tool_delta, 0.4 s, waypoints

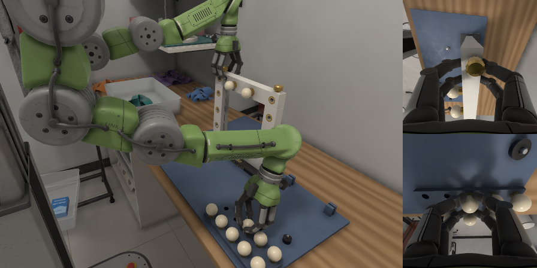R 142 557 477, -25 96 -15, 52 0 -85, 8, tips 18 -12 146, 18 12 146, -18 12 146, -18 -12 146. L 102 283 956, 2 100 1, 82 -2 57, 26, tips 19 23 144, 18 -19 143, -18 -19 143, -18 24 144. Base. Camera 1391, 1 50 87, 100 -2 0

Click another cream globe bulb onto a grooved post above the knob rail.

R501500500500500500492t500536474i500451458m500453462r500548459 L500498515503500500486t500460477i500547467m500546469r500448465 B500500500
